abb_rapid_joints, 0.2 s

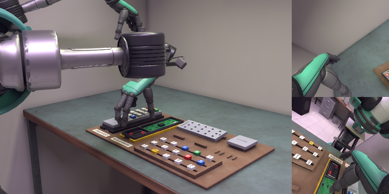R joints 101 24 -95 65 121 -110 -128, 504 -125 63, -3 1 -100, -99 13 3, 94, tips 15 -9 124, 24 99 126, 6 101 125, -10 40 66, -22 39 60. L joints 116 24 -80 61 71 -80 37, 701 126 280, 0 0 -100, -100 0 0, 96, tips 15 12 123, 21 -106 124, 4 -106 125, -13 -107 122, -28 -104 102. Torso joints 181. Base. Camera -118 -800 378, 67 69 -26, 71 -70 -1
T_ROB_R: MoveAbsJ [101.0,24.4,-95.4,64.8,121.4,-110.0,-128.4], vmax, fine, tool0;
T_ROB_R: g_MoveTo 94.3;
T_ROB_R: Set_thumb [15.1,-9.2,123.9];
T_ROB_R: Set_index [23.5,99.2,125.5];
T_ROB_R: Set_middle [5.8,101.0,125.4];
T_ROB_R: Set_ring [-10.0,39.7,65.6];
T_ROB_R: Set_little [-21.5,38.7,59.8];
T_ROB_L: MoveAbsJ [115.7,23.8,-80.2,61.1,71.4,-80.0,37.1], vmax, fine, tool0;
T_ROB_L: g_MoveTo 96.0;
T_ROB_L: Set_thumb [15.1,12.0,123.1];
T_ROB_L: Set_index [21.1,-105.7,124.2];
T_ROB_L: Set_middle [4.0,-106.3,125.3];
T_ROB_L: Set_ring [-12.5,-106.9,121.6];
T_ROB_L: Set_little [-28.1,-104.5,102.2];
Set_torso [180.7];
Set_base [0.0,0.0,0.0];

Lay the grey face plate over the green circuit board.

T_ROB_R: MoveAbsJ [99.9,26.6,-93.4,61.1,123.6,-107.0,-120.5], vmax, fine, tool0;
T_ROB_R: g_MoveTo 74.0;
T_ROB_R: Set_thumb [15.0,2.8,124.9];
T_ROB_R: Set_index [23.5,88.2,125.5];
T_ROB_R: Set_middle [5.8,89.0,125.4];
T_ROB_R: Set_ring [-10.0,39.6,65.2];
T_ROB_R: Set_little [-21.3,38.6,59.9];
